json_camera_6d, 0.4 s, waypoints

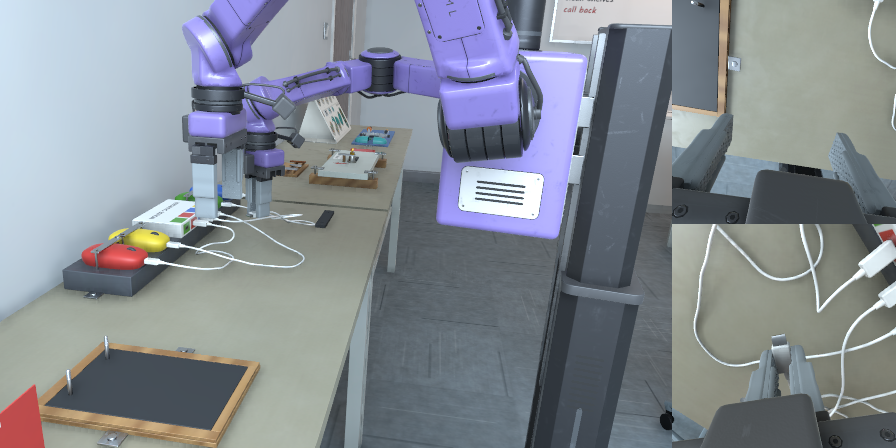R -152 -29 1154, -5 95 29, -76 -22 61, 15. L -161 -35 818, -4 95 30, 16 -29 94, 92. Base. Camera 413, 4 -95 -30
{"right": {"position": [-0.152, -0.029, 1.154], "rotation": [-0.648, 0.195, -0.736, -0.760, -0.225, 0.610], "gripper": 0.015}, "left": {"position": [-0.161, -0.035, 0.818], "rotation": [-0.985, -0.091, 0.144, 0.165, -0.291, 0.942], "gripper": 0.092}, "base": [0.000, 0.000, 0.000]}

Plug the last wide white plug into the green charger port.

{"right": {"position": [-0.222, -0.020, 1.131], "rotation": [-0.995, -0.043, -0.094, -0.076, -0.308, 0.948], "gripper": 0.000}, "left": {"position": [-0.161, -0.035, 0.818], "rotation": [-0.985, -0.090, 0.144, 0.165, -0.292, 0.942], "gripper": 0.092}, "base": [0.000, 0.000, 0.000]}
